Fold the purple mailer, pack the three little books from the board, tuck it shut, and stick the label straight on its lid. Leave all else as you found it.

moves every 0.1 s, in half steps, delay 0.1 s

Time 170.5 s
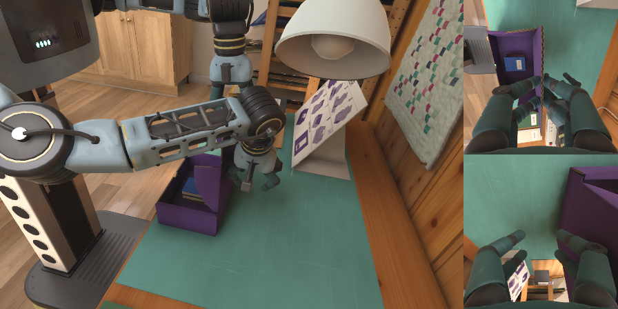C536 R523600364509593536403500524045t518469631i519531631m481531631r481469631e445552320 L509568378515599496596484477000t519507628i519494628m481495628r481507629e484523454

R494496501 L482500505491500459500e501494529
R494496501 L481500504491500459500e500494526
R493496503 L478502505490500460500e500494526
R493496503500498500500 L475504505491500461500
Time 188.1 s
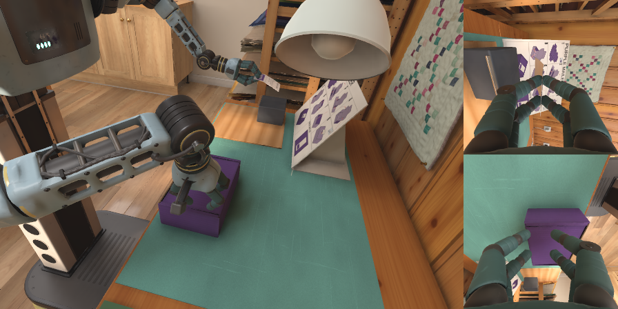C536 R495600348508594533403500525030t519477631i519523631m481523631r481477631e422558296 L536591511596517477517402496000t519508630i519497630m481495630r481507630e432525525

hold
hold
L490496453
L483496408499500502500
L473496371501500503500i500516491m500514493r500482491
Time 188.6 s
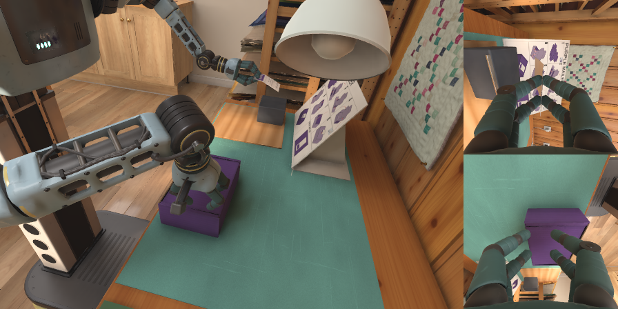C536 R495600348508594533403500525030t519477631i519523631m481523631r481477631e422558296 L536591509596517477517402496000t519508630i519497630m481495630r481507630e432525525

L471498363
L468498364501502503500
L466498364501502503500
L465498366501502503500
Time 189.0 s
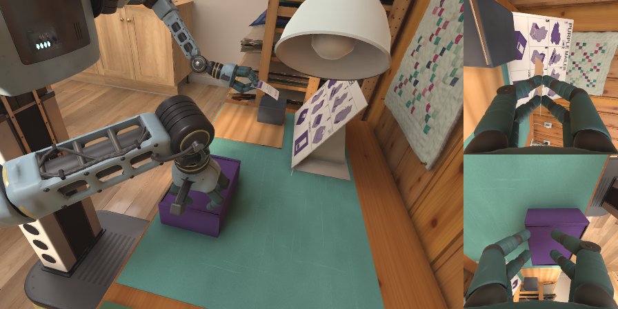C536 R495600348508594533403500525030t519477631i519523631m481523631r481477631e422558296 L531591487596519478518402496000t519508630i519497630m481495630r481506630e433525525

L463498365501502503500
L462498366501502503500e556524479
L459498367502502504500
L458498369502502504500
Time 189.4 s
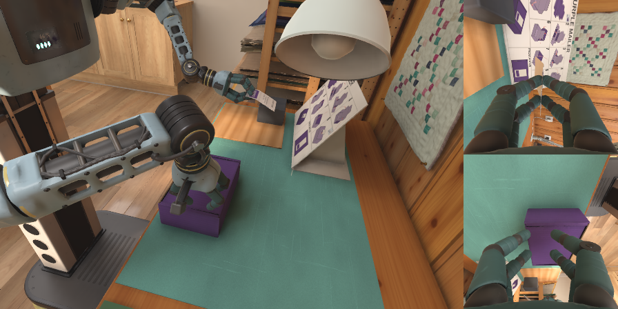C536 R495600348508594533403500525030t519477631i519523631m481523631r481477631e422558296 L525591464595521477520402496000t519508630i519497630m481495630r481506630e439529523

L455500369
L454500371500502504500
L453500373500502504500
L449498375
